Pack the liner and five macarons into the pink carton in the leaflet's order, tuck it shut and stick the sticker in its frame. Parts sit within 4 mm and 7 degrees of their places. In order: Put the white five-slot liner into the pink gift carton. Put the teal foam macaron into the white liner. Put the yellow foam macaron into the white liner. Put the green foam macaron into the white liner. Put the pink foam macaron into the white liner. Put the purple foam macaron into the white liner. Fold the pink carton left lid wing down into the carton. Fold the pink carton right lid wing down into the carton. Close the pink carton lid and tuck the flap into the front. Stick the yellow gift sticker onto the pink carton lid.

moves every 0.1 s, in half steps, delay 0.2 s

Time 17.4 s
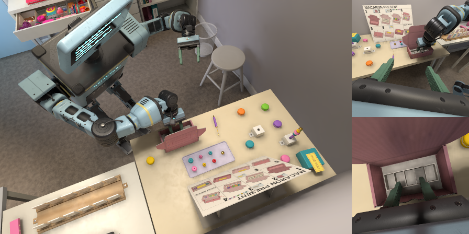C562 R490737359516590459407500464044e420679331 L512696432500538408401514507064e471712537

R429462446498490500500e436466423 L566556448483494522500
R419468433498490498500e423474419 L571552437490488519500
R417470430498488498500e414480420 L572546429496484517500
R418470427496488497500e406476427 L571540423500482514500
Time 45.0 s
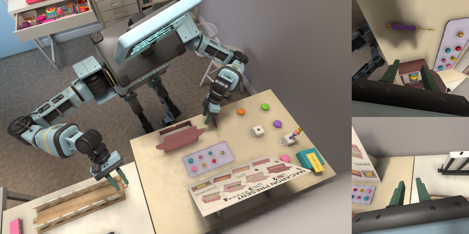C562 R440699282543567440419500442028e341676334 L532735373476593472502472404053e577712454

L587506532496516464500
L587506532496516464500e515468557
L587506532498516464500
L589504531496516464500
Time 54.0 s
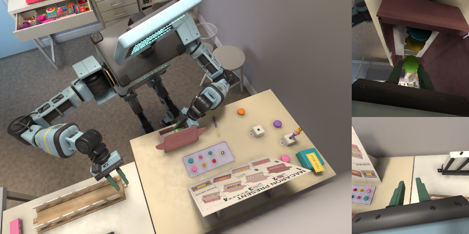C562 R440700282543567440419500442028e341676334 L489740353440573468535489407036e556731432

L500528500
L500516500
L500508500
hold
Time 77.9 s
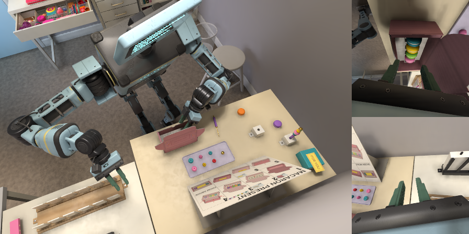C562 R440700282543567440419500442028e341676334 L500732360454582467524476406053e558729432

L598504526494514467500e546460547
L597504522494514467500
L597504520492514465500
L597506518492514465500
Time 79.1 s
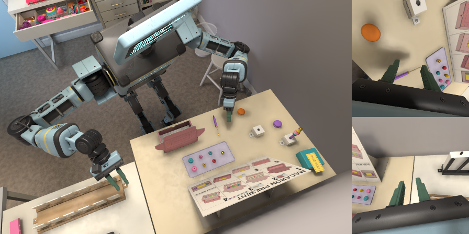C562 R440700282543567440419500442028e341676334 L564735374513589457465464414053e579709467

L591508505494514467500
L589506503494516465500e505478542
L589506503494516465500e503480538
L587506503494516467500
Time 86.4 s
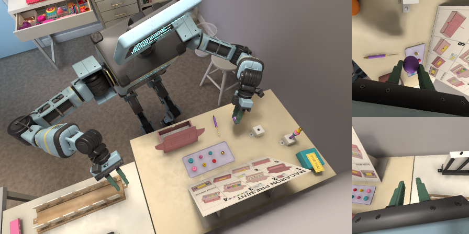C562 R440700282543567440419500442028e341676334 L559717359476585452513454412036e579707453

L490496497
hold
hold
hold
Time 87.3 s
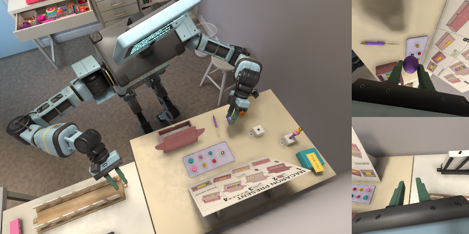C562 R436700283543567440418500442028e336676336 L552717360471583452519455413036e573708454

B449470499
B447469499
B448470498
B452473498
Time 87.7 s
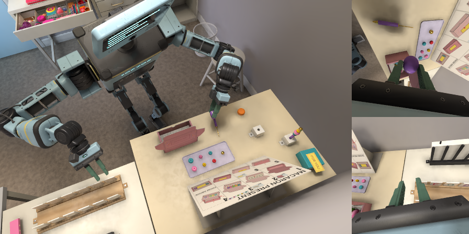C562 R412700294543567439418500442028e314676346 L528716370472583452518455413036e551708464

B460477498
B470482499
B481489499
hold
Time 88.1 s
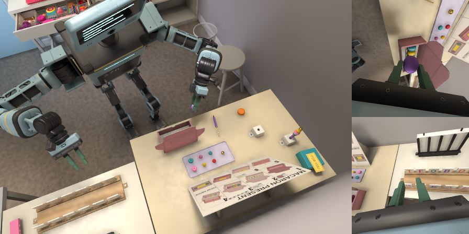C562 R392699303543567439418500443028e294676356 L509716379472583452518455413036e532708472

hold
hold
hold
hold
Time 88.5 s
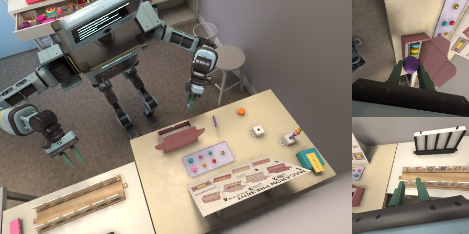C562 R391700303542567439418500443028e293676357 L508716379471583452518455412036e531708472

hold
hold
L500502498
L491504493502500502500
L480508482504498503500
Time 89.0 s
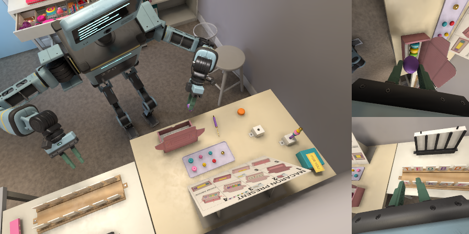C562 R390700303542567439418500443028e293676357 L507716379471583452518455412036e531708472

L464516466507496509500
L447524450512496513500
L436530441514494514500
L432532438514494516500
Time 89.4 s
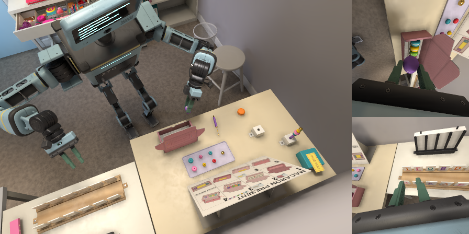C562 R390699303542567439418500443028e292676357 L502719374468583455521460411036e528709464

L430534436517494520500
L430534438519494520500
L434534442516494518500
L441534449514494516500
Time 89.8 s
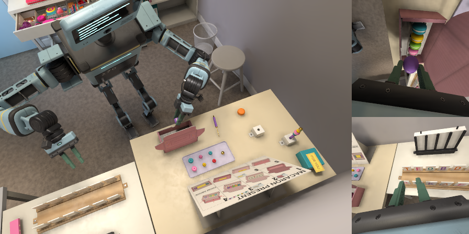C562 R390699303542567439418500443028e292676357 L489725362460583462529472408036e521711452

L457526463512496513500
L473516477507498509500
L489506491502498504500
L498502498
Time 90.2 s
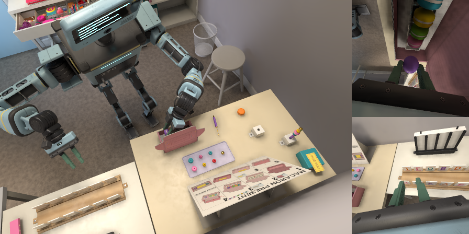C562 R390700303542567439418500443028e292676357 L476732350450582471535488407036e511713438

hold
hold
L500510498
L501522496
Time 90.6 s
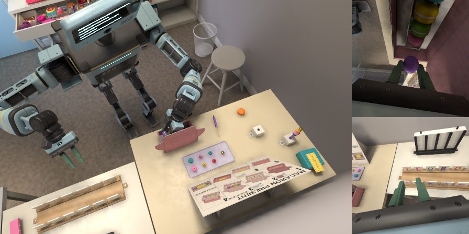C562 R390699303542567439418500443028e292676357 L475733350450581471536489407036e511713438

L501538492
L503548490
L503548494500498502500
L501540496
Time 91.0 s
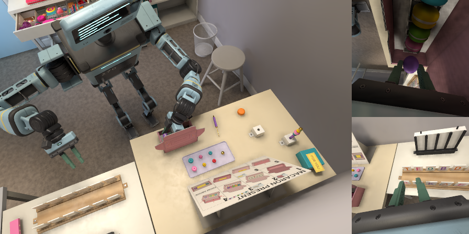C562 R390700303542567439418500443028e292676357 L475740348450581471536489407036e509715438

L500528498500500500500
L500516500
L500508502
hold
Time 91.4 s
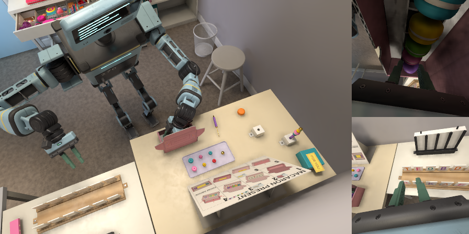C562 R390699303542567439418500443028e292676357 L476747348449581470536489407036e508718439

L500500500
hold
L500500500500500500512
hold
hold
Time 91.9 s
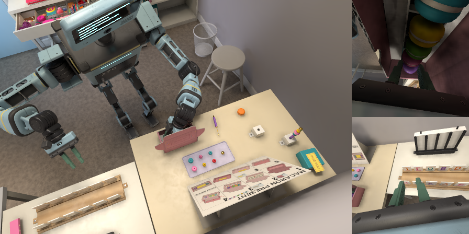C562 R390699303542567439418500443028e292676357 L476747348449581470536489407037e508718439

hold
hold
hold
R510502503500496504500 L500488500
R523502507503490506500 L500474504
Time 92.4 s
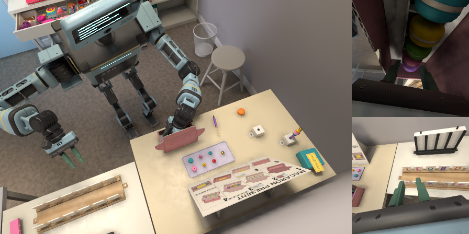C562 R390699303542567439418500443028e292676357 L476747348449581470536489407048e508718439

R544504515503482512500 L499452508
R561508521506474517500 L499436512498502498480
R572510525506470519500 L504436516493510495500
R574510525507468521500 L511450521489516491500
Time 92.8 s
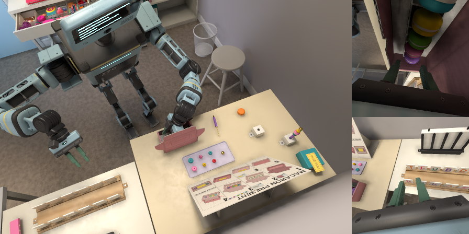C562 R399701306543573447426495433028e299674351 L475738349450581470536488407047e511715439

R574508525507468521500e572476459 L517464524486524488500
R574506525507468521500e576472462 L521476524484530488500
R574508525507468521500 L525482521484532488500
R574508525506468519500 L525484521484532486500
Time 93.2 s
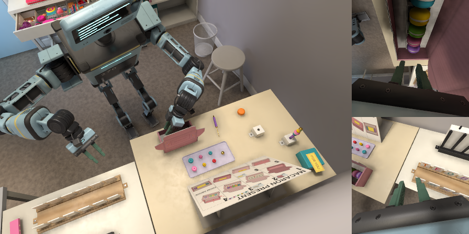C562 R415702312542582461445488417028e315669342 L479729354451582470518477405028e515711441

R572510525506468519500 L525486519486532486500
R572508525506468519500 L524488517488534487500
R571508523507468521500 L524488513490534487500
R571508523507468521500e598480490 L526488511490534487500
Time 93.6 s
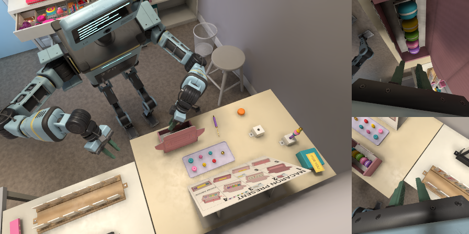C562 R431704318536590474469486406028e333666336 L484726358453584473492466406028e518708444

R571508523506470519500 L525490509490534487500
R571506523506470519500 L523490509492534487500
R571506523506468519500 L523488507492534487500
R569506524507468521500 L523490505492536487500
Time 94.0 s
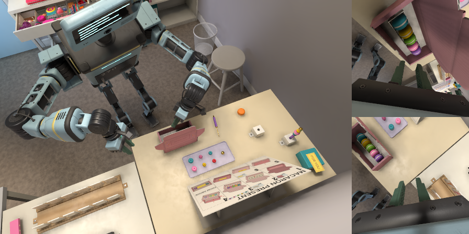C562 R446706323525596486493488401028e355663335 L489723361455587479465462414028e519704443

R569508522505468522500 L523492505495536489500
R571508521504468520500 L523490503495536489500
R567508520506470519500 L522490501495536489500
R563504518506472517500 L520490502495536489500e501466490
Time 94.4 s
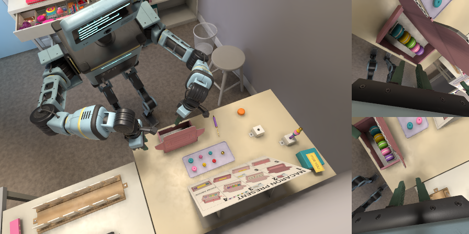C562 R461708328511599495519493402028e378663340 L494721362459590487441462429028e519699441

R548504512504478514500 L520492502495534489500e503464494
R529502508501486508500 L520490500495534489500e503460496
R512502502 L520492498495536489500e501462492
L520490496495536489500e497466490
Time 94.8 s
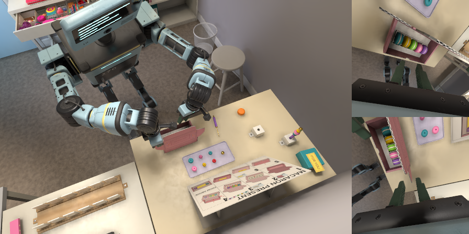C562 R471708332501600500534500406028e393663347 L498720362463593492423465446028e519694439

L520492496495536491500e495468489
R500500500500500500500 L520492496495536491500e495466489
L520492496497536490500
L518492496497536490500
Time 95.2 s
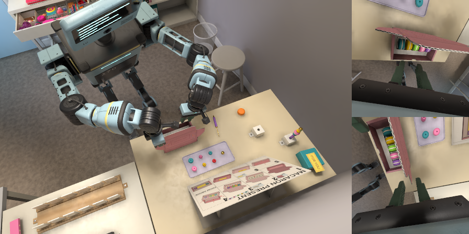C562 R472709332500600500536500407028e396663349 L503718361470595499408470474028e518684436

L517492494495538491500
L517494494495538491500e490472487
L517492492497536492500e489466489
L517492492497536492500e486476486
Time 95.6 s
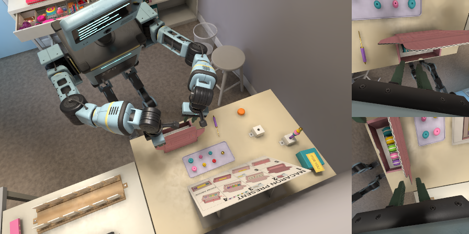C562 R472709332500600500536500407028e396663349 L507716360477597503403477501028e516680433

L517494492495538493500
L517492490495538493500
L515494490495536493500
L515494490495536493500
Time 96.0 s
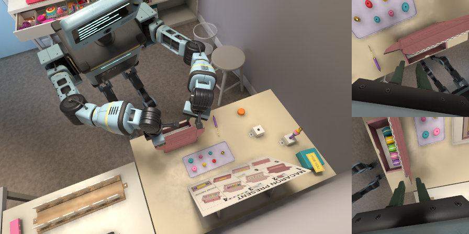C562 R472708332500600500536500407028e396663349 L510714359483598505405482525028e514676431

L517494490495538493500
L515494490495538495500
L515494490495536495500
L515496488495536495500
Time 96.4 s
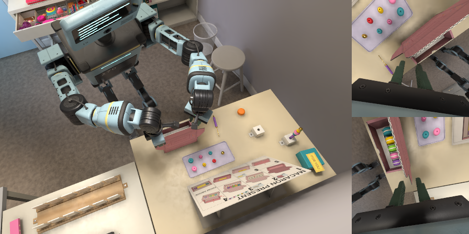C562 R472709332500600500536500407028e396663349 L514713356490599506415488551028e511674429

L513496488495538495500
L513496488495538495500
L513496488495538495500
L513496488496536497500
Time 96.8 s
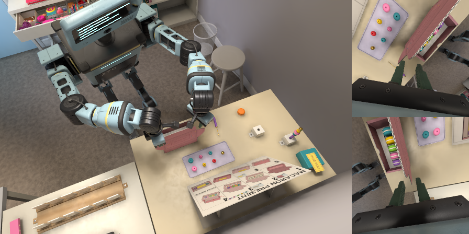C562 R472709332500600500536500407028e396663349 L517712354495600504432493573028e509672427

L511496489496536497500
L509498489496534497500
L507498491496524497500
L505498493498514498500
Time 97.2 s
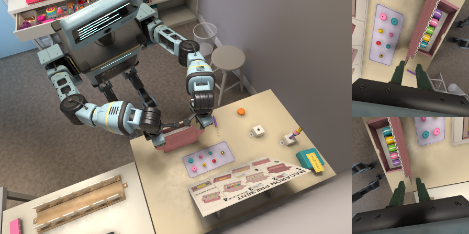C562 R472709332500600500536500407028e396663349 L519711351499600501457498590028e507670425

L504498498498508500500
hold
L500500500500500500500
hold
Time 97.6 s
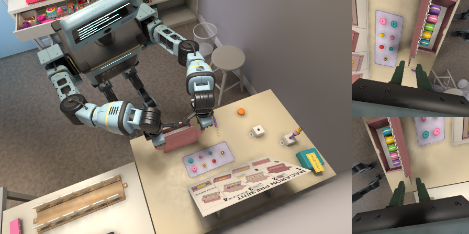C562 R472709332500600500536500407028e396663349 L520711351500600500464500593028e507670425

hold
R494510499 L502510502
R488522499498502500500 L504522501
R486540498 L506540501498498500500
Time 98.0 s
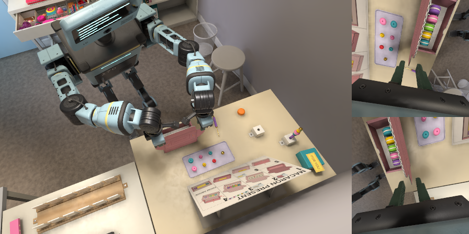C562 R471709332500600500536500407028e396664348 L520712351500600500464500593028e507670425

R488550498500502500500 L504550500
R492546497500502500500 L504546500
R498532500 L500530500
R500516500 L500514500
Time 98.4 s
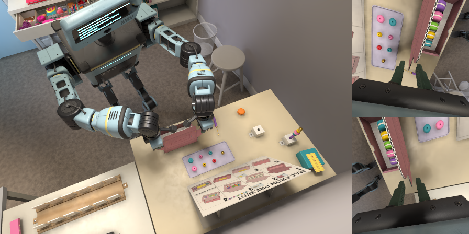C562 R469718331500600499534499406028e392668345 L521721351500600499463501593028e509676427

hold
R500500500
R500500500500500500472 L500500500500500500472
hold
hold
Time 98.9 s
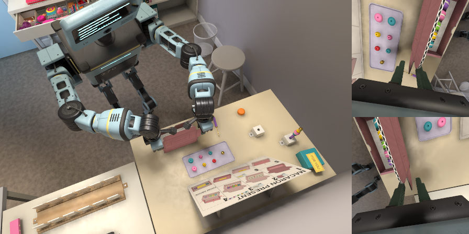C562 R469721332500600499534499406028e392669345 L521723351500600499463501593028e510677427

hold
hold
hold
hold
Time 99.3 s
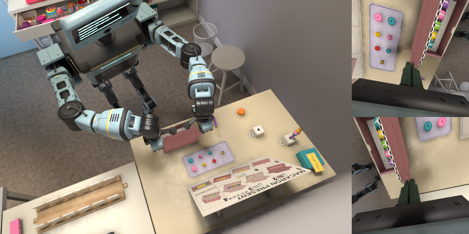C562 R469721331500600499534499406001e392669345 L521723351500600499463501593001e510677427

hold
R500500502500506500500 L500500500500496498500
R500500504500512500500 L498500502500488498500
R499500506500522500500 L497500504498478500500
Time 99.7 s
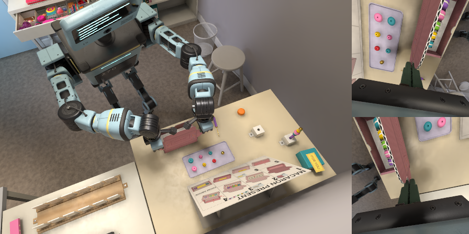C562 R469721331500600499533499405001e392669345 L521723351500600499462501592001e510676427

R499500508502530500500 L497502504498470500500
R499500508502536500500 L495500505500464500500
R501500508502538500500 L495500507500462500500
R501500510502538502500 L493502507498462500500
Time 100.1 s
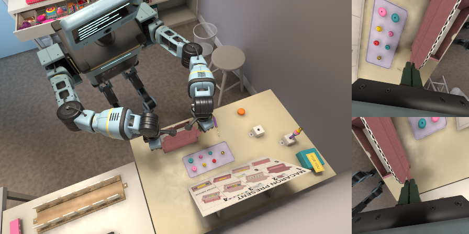C562 R469721333501600498516498401001e391669345 L521723352500600499447501585001e511677428

R503500510502538502500 L493502505498462500500
R503502510502538500500 L492502503500462500500
R503502510502538500500 L492502503500460500500
R503502512502538502500 L492502503498460500500
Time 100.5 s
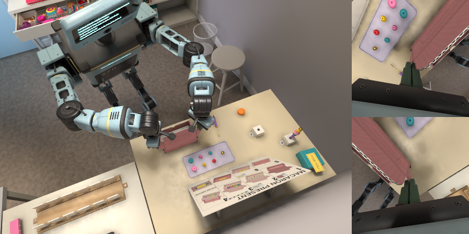C562 R469720334500600498487498401001e391668345 L519723353500600499425501566001e513678430

R505502511502538502500 L490502503498462500500
R505502511502538500500e504492503 L490502503498462500500e506502503
R505502509502538500500 L490502501496462500500e509506509
R505502511500538500500 L490504503496462499500
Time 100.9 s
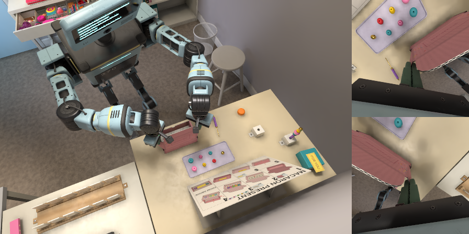C562 R469721336501600498460498408001e391668345 L518723354500600499409500542001e513678430

R506504513500538500500 L490504503494464499500
R505504511500538498500 L488504503492464499500
R505504511500538498500 L488504501492462499500
R505504511498536498500 L488506501490462499500
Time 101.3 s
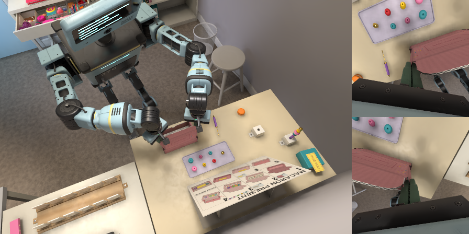C562 R470721338502600495433497426001e391666345 L516723355502600497401502511001e516679433

R504506514496536497500 L488506503486464500500
R504508516493536493500 L489508505484466500500
R502508516491534493500 L489510505480466498500
R500510518489530491500 L489512507477470497500
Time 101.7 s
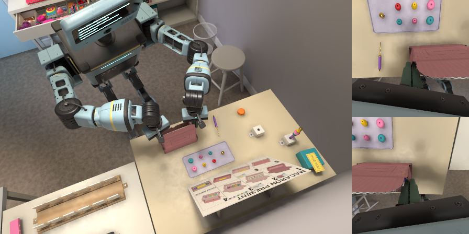C562 R471721341505599487415497447001e391664345 L513724357504599490401502483001e520681437

R500514518484524488500 L489514509473476495500
R496518521480518486500 L489518511469482494500
R495520521476512487500 L492520513465488492500
R493524521472508487500 L492524515463494491500
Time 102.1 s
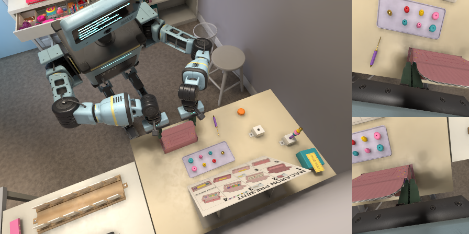C562 R472723344510596473407499463001e390662345 L511725359509597476406501466001e524684444

R493526521470504488500 L494526517464496488500
R492528519470500490500 L494526517466500488500
R492528517471498492500 L496528517466502488500
R492530515471498492500e526502515 L498530514468502486500
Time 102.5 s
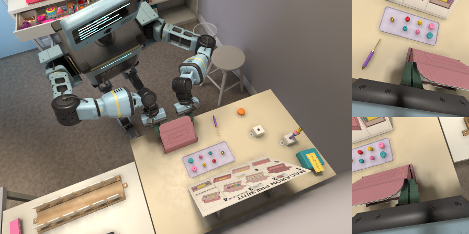C562 R470727348520582447406502467001e391659347 L509729362520583448408498462001e531692460

R492532513471498494500e530502518 L498530512470504486500
R491532511471496495500e535512520 L499530510470504486500
R491532509473496495500 L499528510472504485500
R493526507481498496500 L501524508483502490500
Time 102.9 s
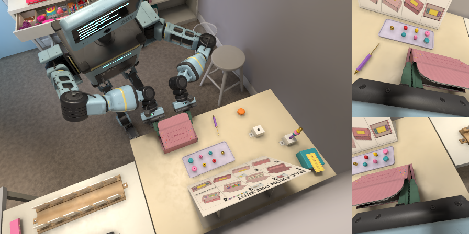C562 R469732351528563428406500465001e398660351 L508734365527564428407499464001e532700471

R495520505490500499500 L501516506491502495500
L502512502498500498500
L502508502
hold
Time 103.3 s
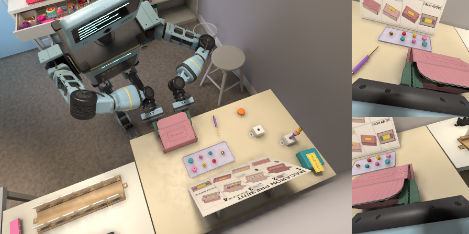C562 R469734352531552420407499464001e403662354 L508737366530553420406501465001e532705475

hold
R498508500504500503500 L502506502506500499525
hold
hold
hold
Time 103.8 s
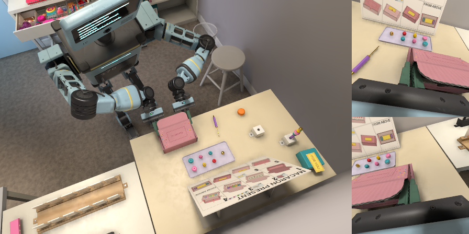C562 R469734352531552420407499464001e403662354 L508738366530553421406501465012e532705475

hold
R498508500
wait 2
L499494506504500501500
L496486519509500505500
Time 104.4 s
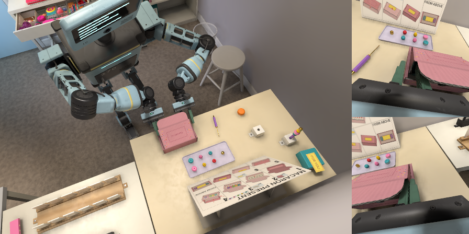C562 R469734352531552420407499464001e403662354 L508738366530554422406502465026e532705475

L490476533517500508500
L486468546525500509500e512456502
L478466549531500510500e511450495
L473468546536500512500
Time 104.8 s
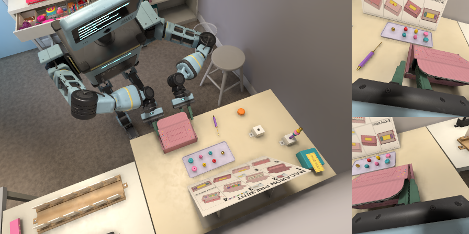C562 R469734352531552420407499464001e403662354 L506733373527565429406501465026e534699476

L470468536538500513500
L465468525538500513474
L455462497536500512500
L446460470532498512500
